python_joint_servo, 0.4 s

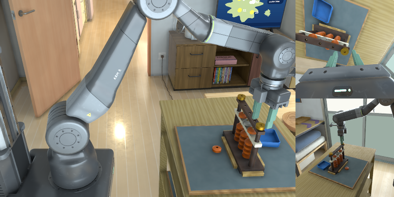R joints -12 42 64 0 75 168, 643 57 1023, -1 0 -100, 40 -92 0, 46. Torso joints 458. Base. Camera 285 -685 1534, 1 86 -51, 100 -1 0
arm.servo_j([-0.209, 0.728, 1.117, -0.001, 1.302, 2.936])
arm.gripper.move(0.046)
torso.move(0.458)
base.move(0.000, 0.000, 0.000)

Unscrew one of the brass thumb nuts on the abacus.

arm.servo_j([-0.208, 0.742, 1.137, -0.001, 1.265, 2.935])
arm.gripper.move(0.044)
